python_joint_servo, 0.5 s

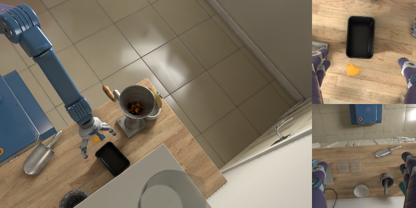R joints 172 -21 65 22 -107 -81, 458 -52 496, -4 0 -100, 1 100 0, 126, tips 0 -75 146, 12 74 147, -12 74 147. L joints 135 14 79 -17 -31 99, 706 339 148, 39 7 -92, 15 -99 -1, 124, tips 0 71 145, 12 -70 147, -12 -70 147. Torso joints 781. Camera 982 189 1370, -21 33 -92, 60 79 15
right.servo_j([2.999, -0.364, 1.131, 0.380, -1.860, -1.405])
right.gripper.move(0.126)
right.move_thumb(0.000, -0.075, 0.146)
right.move_index(0.012, 0.074, 0.147)
right.move_middle(-0.012, 0.074, 0.147)
left.servo_j([2.349, 0.239, 1.382, -0.298, -0.540, 1.734])
left.gripper.move(0.124)
left.move_thumb(0.000, 0.071, 0.145)
left.move_index(0.012, -0.070, 0.147)
left.move_middle(-0.012, -0.070, 0.147)
torso.move(0.781)

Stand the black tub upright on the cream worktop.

finish()
